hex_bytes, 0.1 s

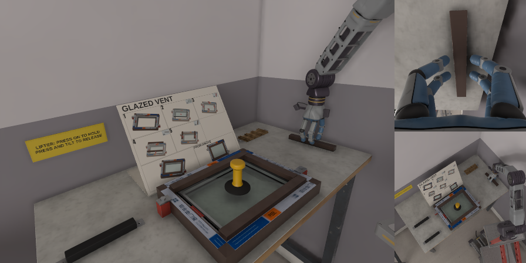R 466 399 850, 0 100 0, 77 0 64, 38, tips 18 -27 147, 18 27 147, -18 27 147, -18 -28 146. Base. Camera 429, -2 37 93, 100 6 0

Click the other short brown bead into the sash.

7FF80080C800800800D0580082F80080081F8008007E1800800834800800800800
